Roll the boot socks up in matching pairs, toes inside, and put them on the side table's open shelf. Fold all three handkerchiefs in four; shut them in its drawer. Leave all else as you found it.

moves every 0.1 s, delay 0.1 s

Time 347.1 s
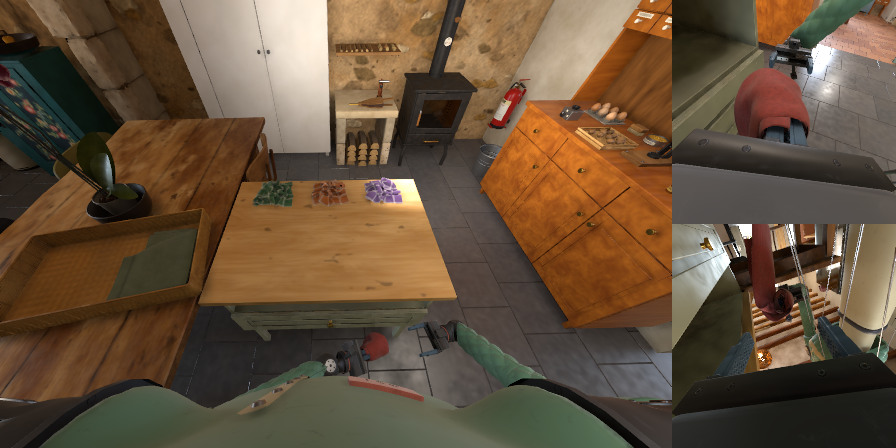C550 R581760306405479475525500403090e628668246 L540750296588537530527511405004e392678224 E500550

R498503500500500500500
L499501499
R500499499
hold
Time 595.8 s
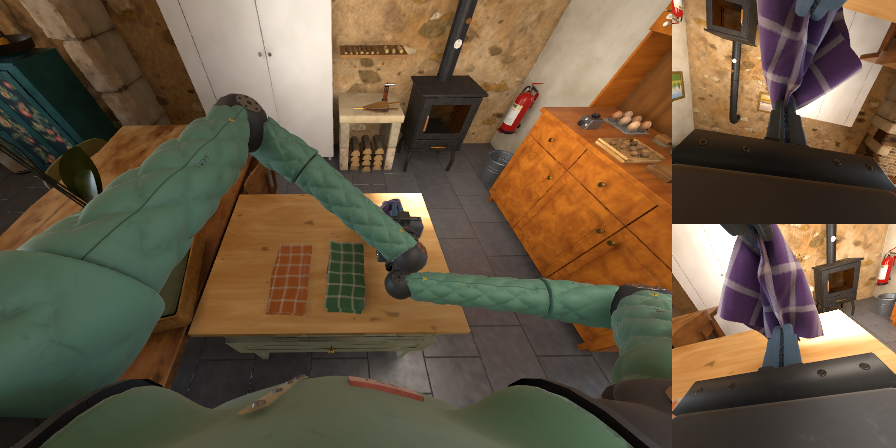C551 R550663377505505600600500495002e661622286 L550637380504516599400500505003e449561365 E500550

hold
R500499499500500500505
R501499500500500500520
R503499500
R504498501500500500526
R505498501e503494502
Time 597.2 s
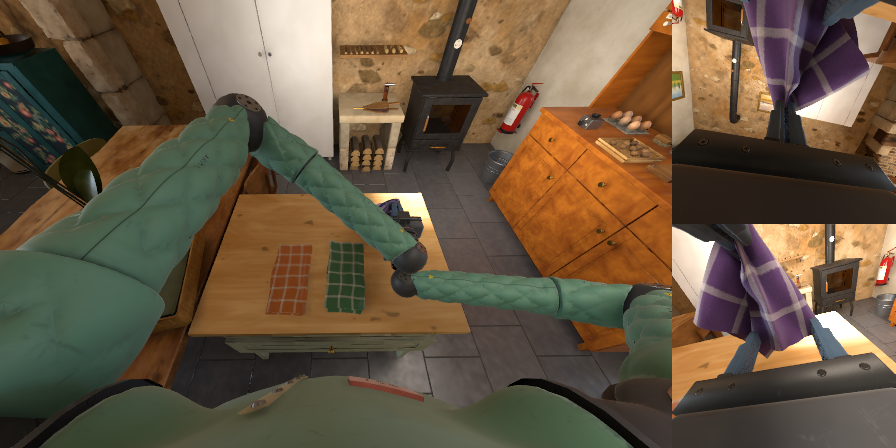C551 R555663378505505600600500495070e664619285 L550636380504516599400500505003e449560365 E500550

hold
hold
hold
hold
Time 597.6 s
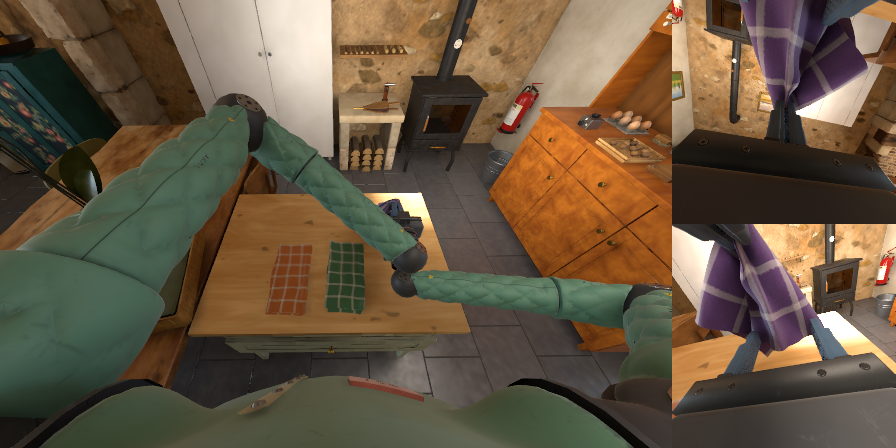C551 R555663378505505600600500495070e664619285 L550636380504516599400500505003e449560365 E500550

hold
hold
hold
hold
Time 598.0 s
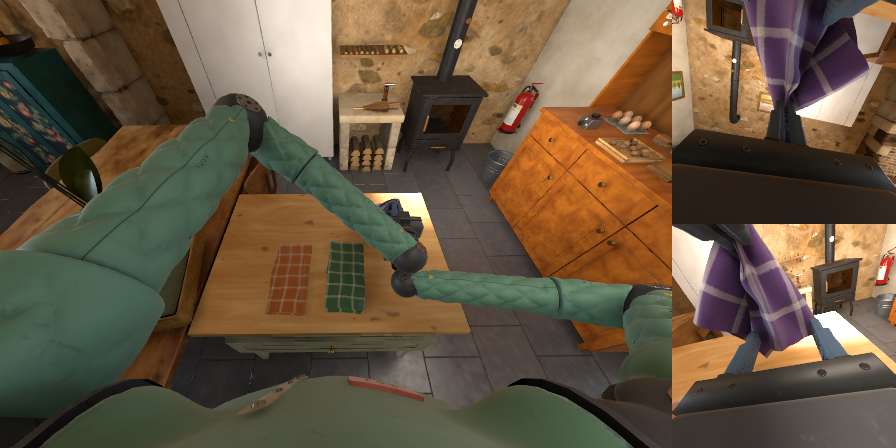C551 R555663378505505600600500495070e664619285 L550636380504516599400500505003e449560365 E500550

hold
hold
hold
hold
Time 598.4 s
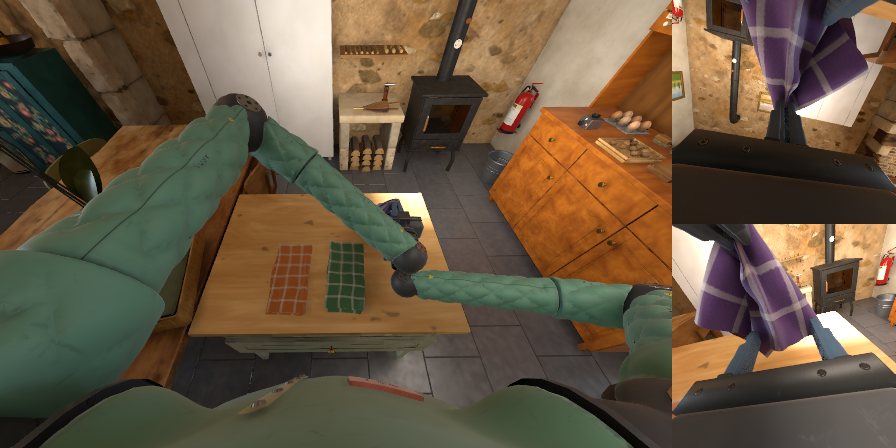C551 R555663378505505600600500495070e664619285 L550636380504516599400500505003e449560365 E500550

hold
R500498496
R501499491499499500500 L498499498500501500500
R502499484 L497499497499503500500
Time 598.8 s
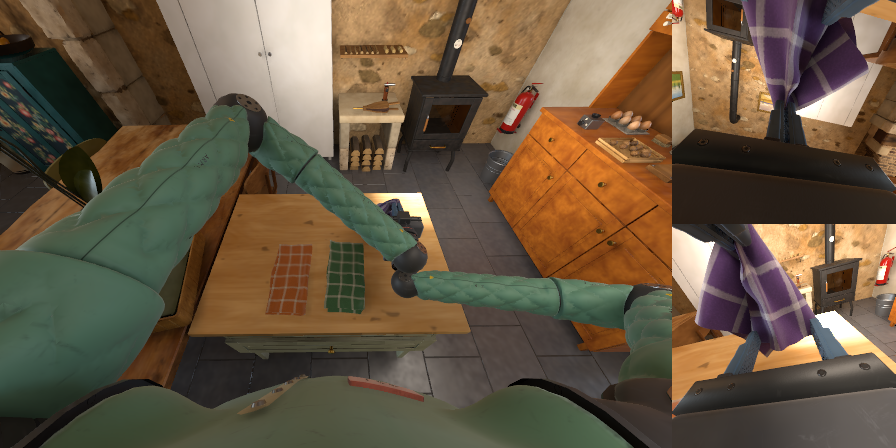C551 R555663377504506600600500496070e665618283 L550637380505516599400499505003e448560365 E500550

R504499478497498500500 L497500496499504500500
R506500477495496500500e514486489 L497500496498504500500
R509502478493495499500e517480488 L497500496498505500500
R511502483491494498500e518476488 L498500496498506500500
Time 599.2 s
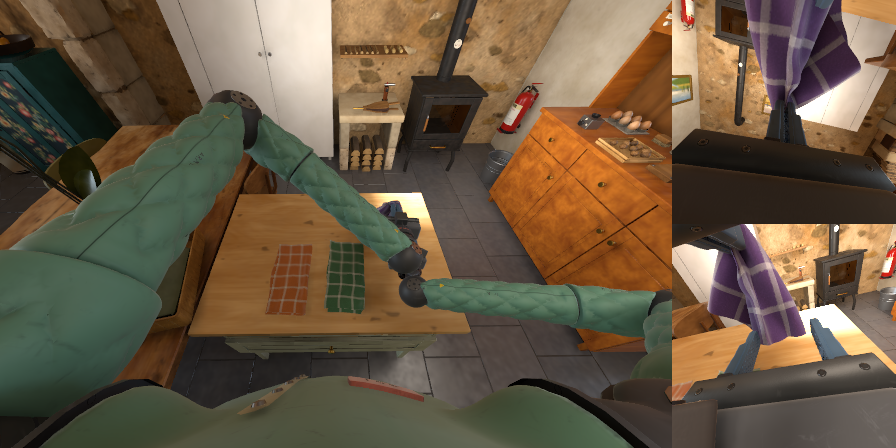C551 R558663369500511599600500500070e669615280 L549637379510519598401500510003e446559366 E500550

R512503487489493498500 L498501496497506500500
R512503491487492498500 L498501497497506500500
R513504494486491497500 L498501497497506501500
R514504495486491496500 L499502496496506501500
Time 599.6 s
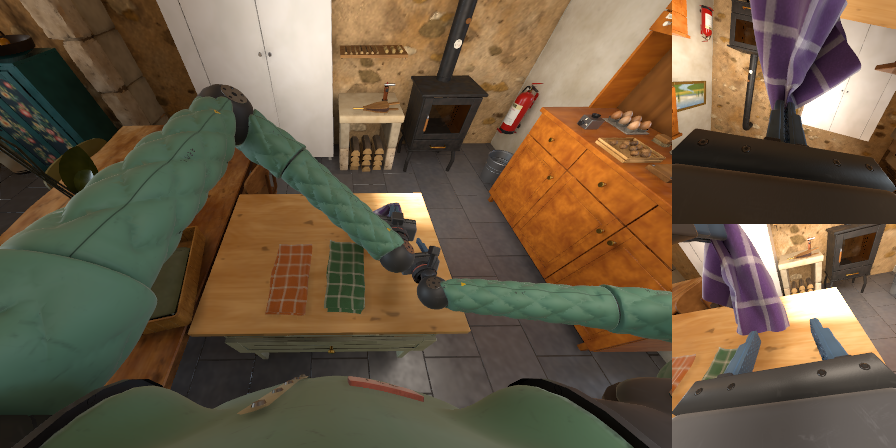C551 R564666364489531594599497513070e679600272 L549638378520523595402500520003e441556366 E500550

R515504495486491497500 L499502495496506501500
R515504494485491497500 L499501496497507501500
R515504494485490497500 L498501496497507501500
R515503494485490497500 L498501495497506501500
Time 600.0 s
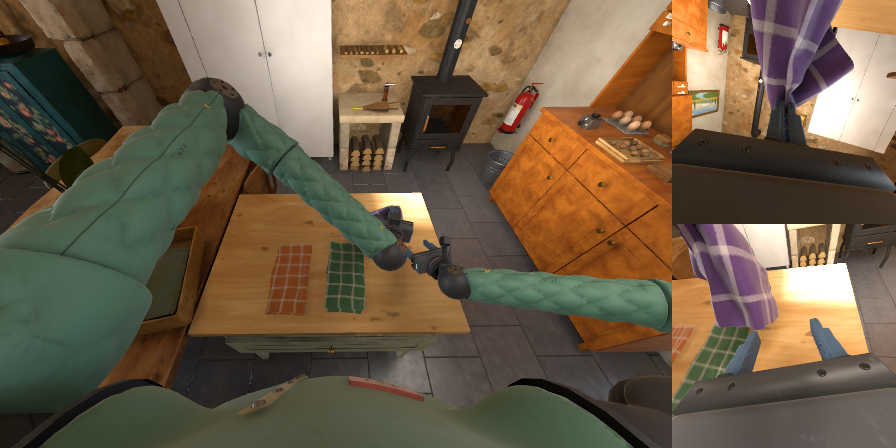C551 R571669362478551583596497527070e685587267 L549640376528529591405499530003e437553366 E500550

R515503495486491496500 L499501495497506501500
R514503495487490495500 L500501496497507501500
R511502496488489495500 L499501496496507501500
R510501497489489495500 L499502495496507501500
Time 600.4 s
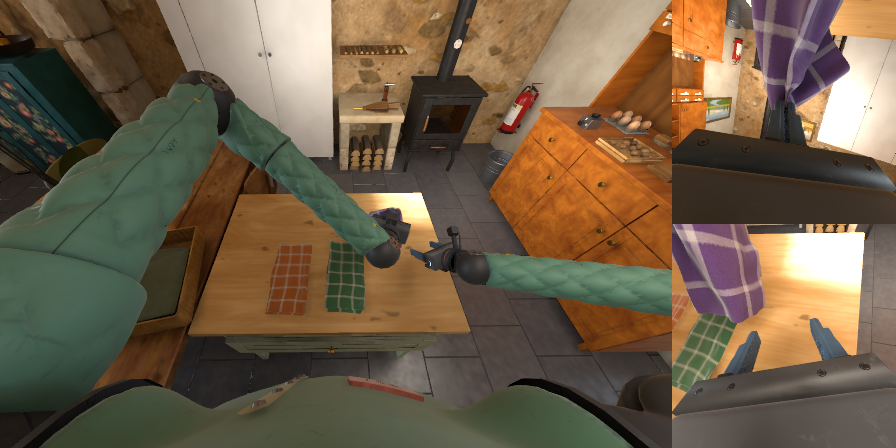C551 R576670360472566570592497540070e688579264 L549641375535533588407499538003e434551366 E500550

R509501499490488494500e501481508 L500502495497508502500e496489499
R507501499492487494500 L500502495497509502500e498488499
R506500500493486494500 L501502494496509502500
R506500500493485493500 L500502494496509503500
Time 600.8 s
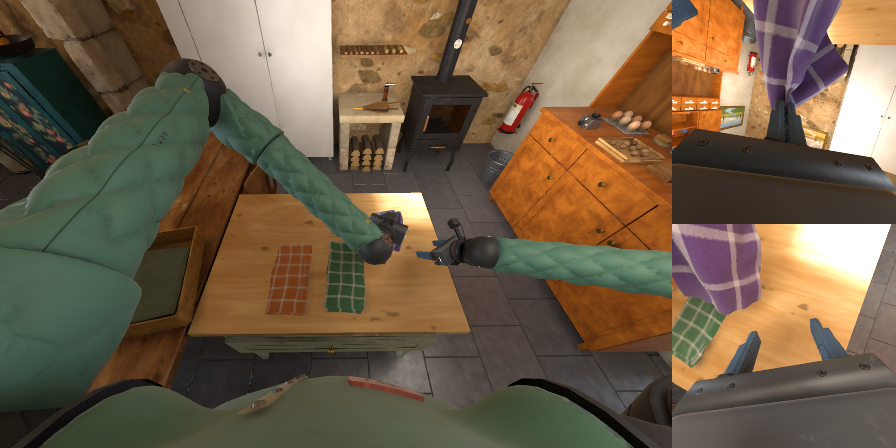C551 R580671360466577554582497557070e689571265 L549642373545539581413499549003e431546366 E500550

R505500500494485493500 L500503495497509503500
R505500501494485493500 L500503494497509502500
R505500500494486493500 L500503494496508502500
R505499500494486493500 L500502494496508503500
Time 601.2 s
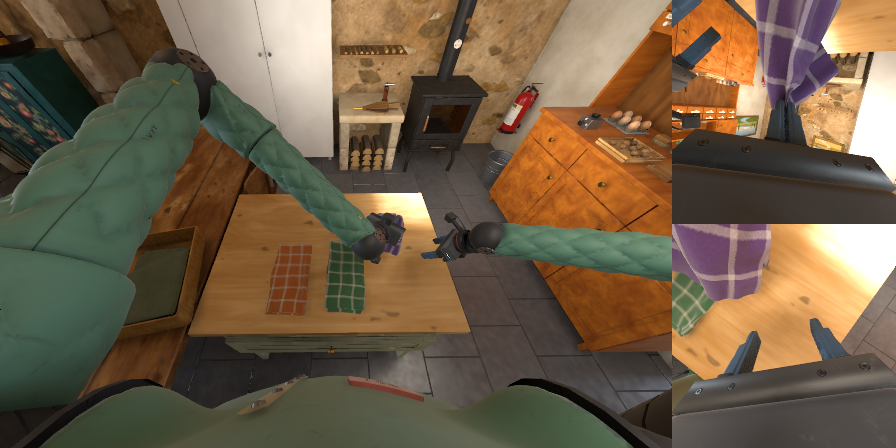C551 R584672361464586537566495575070e689565269 L550644371554545571420499561003e427541365 E500550

R506500500493485492500 L501502494496509503500e488500499
R506500500493485493500 L501502494496509502500e480509499
R505499501494485493500 L499503494497509502500e485506499
R504498501495485495500 L499503494497510503500e494494499
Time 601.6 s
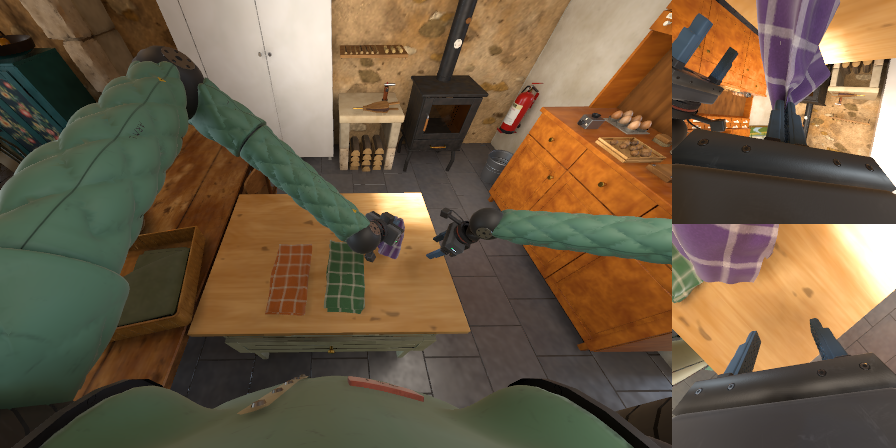C551 R586672361466591522549497587070e687562274 L550646369560551562428499569003e422541365 E500550

R504498502496485497500 L500503493496510504500e499489499
R503498503498485499500 L501503492496510504500e503487499
R501497504499484501500 L501503492497511505500e506484499
R499496505499484503500 L500504493497512506500
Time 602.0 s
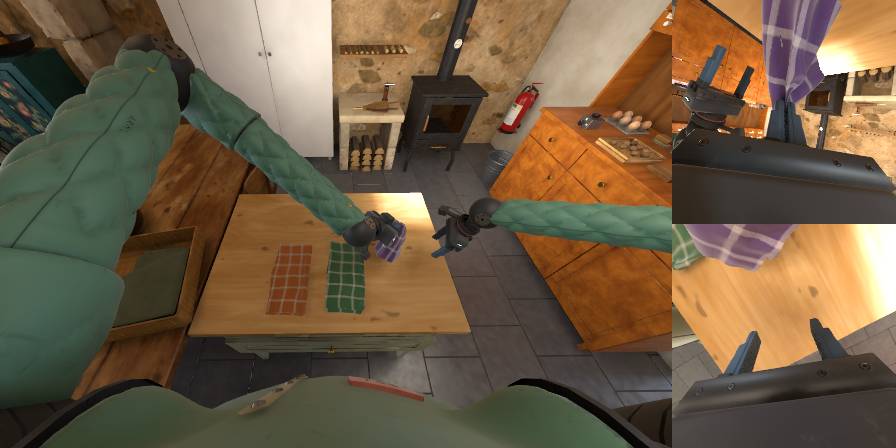C551 R588672363465593509525500597070e686560278 L551648366565558549441499581003e421535364 E500550

R497496506500484505500 L499504492497512506500
R496496506500484506500e495501513 L498504492497512506500
R497496506500484506500e494503514 L498505492496512506500
R498494506501484507500e494504513 L499504492496512506500
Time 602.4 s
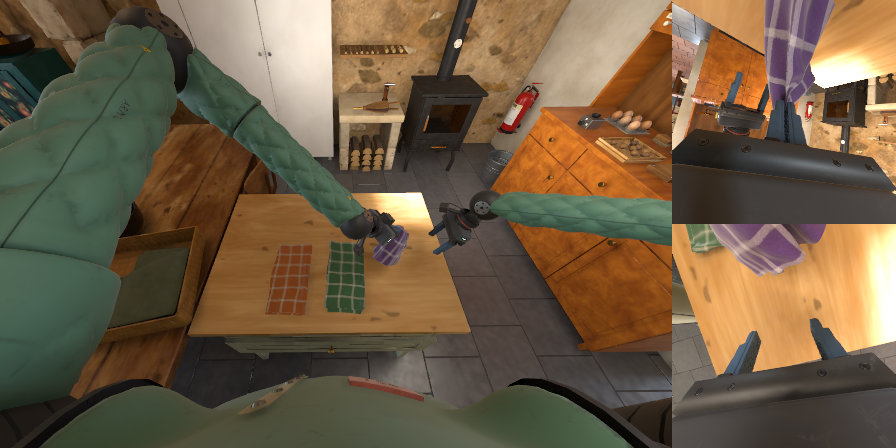C551 R587671366456590499501502600070e684561282 L551651363567566534456498590003e425526363 E500550

R498495505501484507500 L499504491497512506500
R498495505501486506500 L499503492497511506500
R498497503500488504500 L499503493498509505500
R498497502500491503500 L498502495498507504500
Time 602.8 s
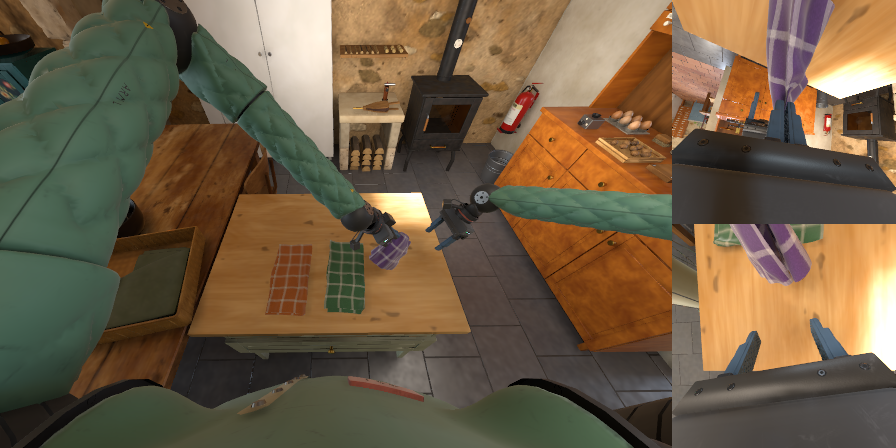C551 R587669368449586489479500598070e683563285 L551653360566573520471499596003e431518361 E500550

R498497501500495502500
L499499498499502501500
L499499498500501500500
hold
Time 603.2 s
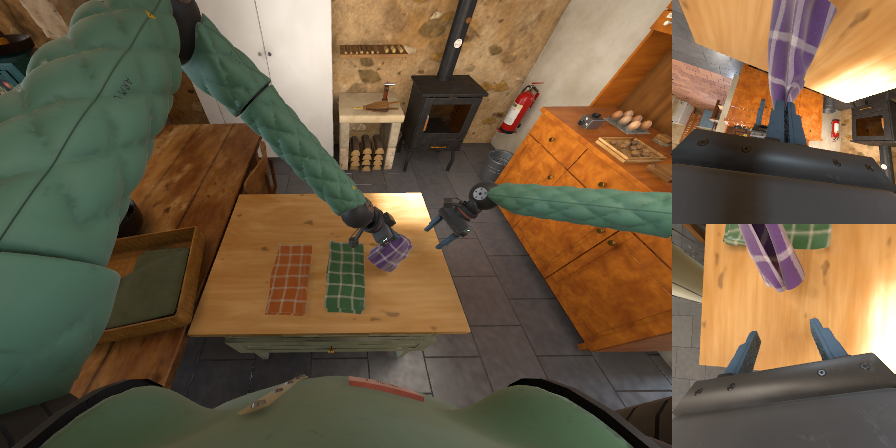C551 R586669369448585487475500597070e682563286 L551653359565574517475500597003e433516361 E500550

hold
hold
hold
hold
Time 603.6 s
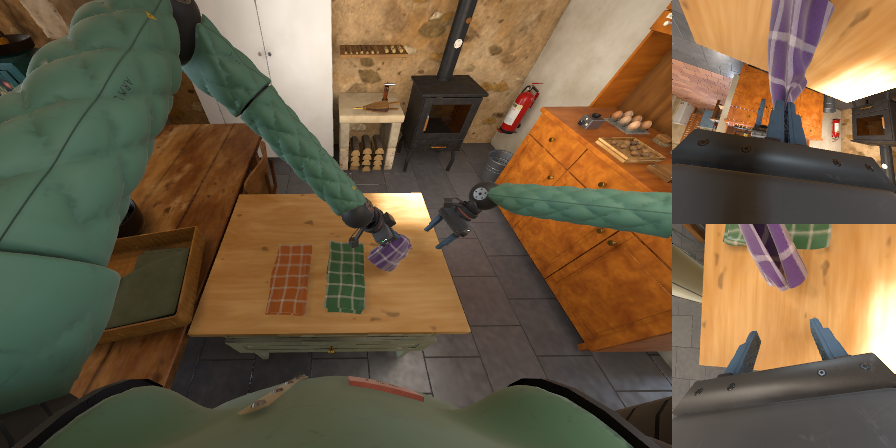C551 R587669369448585487475500597070e682563286 L551653359565574517475500597003e433517361 E500550

hold
hold
hold
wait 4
R497498501500498500500
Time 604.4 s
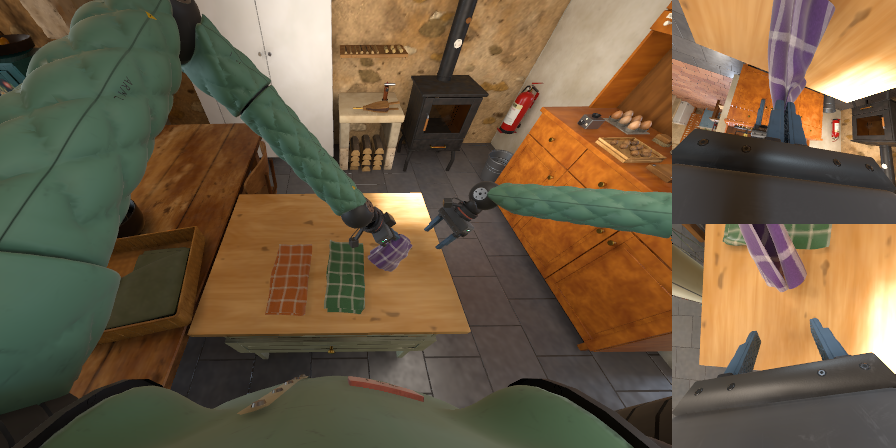C551 R587669369448585487475500597070e682563286 L551653359565574517475500597003e433517361 E500550

R495496502500497501503
R491494504499495503500
R487493506498492504504
R483492508498490505500
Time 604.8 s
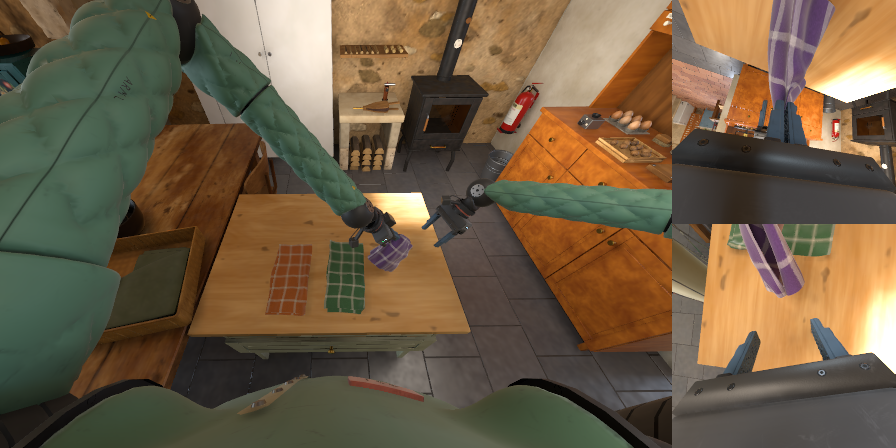C551 R583667371446582481467500595074e680564290 L551653360565574517475500597003e433517361 E500550

R482492508497488506500e484507528
R481493506497487507500e482508530
R480496503497487506504
R481500498496488506500
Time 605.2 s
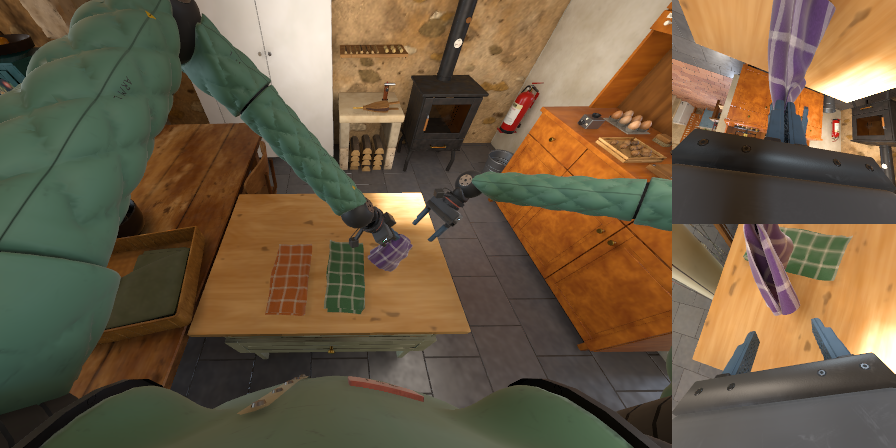C551 R577665374443577470453500588078e676566297 L551653359565574517475500597003e433516361 E500550

R482503495496489506500
R483506493497489505500
R486506492498491504500
R490504494498494502500
